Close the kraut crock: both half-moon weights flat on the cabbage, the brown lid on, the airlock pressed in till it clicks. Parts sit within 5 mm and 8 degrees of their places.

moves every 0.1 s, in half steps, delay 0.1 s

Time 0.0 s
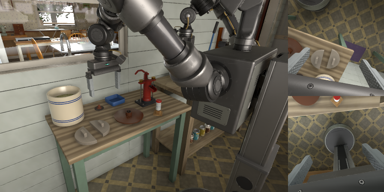C525 R554556473500600500570500571110e601477518 L466572412500600500430500429110e487484355

hold
R500494500 L500494500
R500482500e500482500 L500482500e500482500
R500466500e498466501 L500466500e498466501
R502452499e500454500 L502452499e500454500
R502446499e506452498 L502444499e506452499
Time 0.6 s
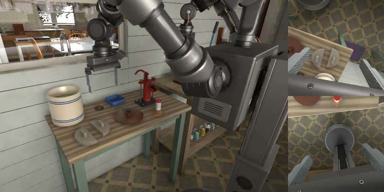C525 R554551473500600500570500571110e601473518 L466567412500600500430500429110e488480355

R500450500e506454498 L500448500e504454500
R501456502e502456499 L501456502e501456502
R501460502e498458501 L501462502e498458501
R500458500e498458501 L500460500e500458500
R500462500e498460501 L500462500e497460499
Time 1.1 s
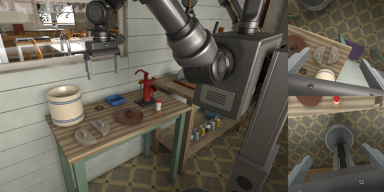C525 R554538474500600500570500571110e602461517 L466554412500600500430500429110e488468355

R500470500e493462505 L502470499e494464501
R502486499 L502486499
hold
hold
hold
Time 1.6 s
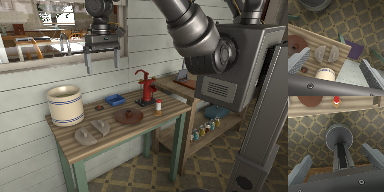C525 R554534473500600500570500571110e600454518 L467550412500600500430500429110e487462355

hold
hold
B504500498
B514500494
L497500503 B529500487
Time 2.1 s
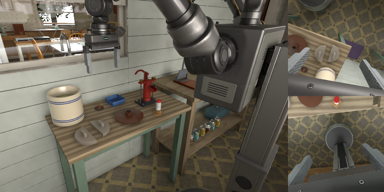C525 R554533474500600500570500571110e600454518 L466549413500600501429500429110e487462355

B543499480
B552499475
B558499474
B557499475
B552499476
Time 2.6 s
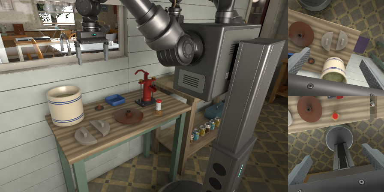C525 R540534498500600500576500565110e592454535 L448550445500600500424500435110e467462381

L506496494 B542499480
B530499486
L505496492 B515500494
hold
hold
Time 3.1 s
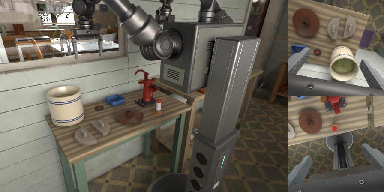C525 R533534515500600499579500561110e586454551 L438550466500600500421500439110e451462405

hold
hold
hold
hold
hold
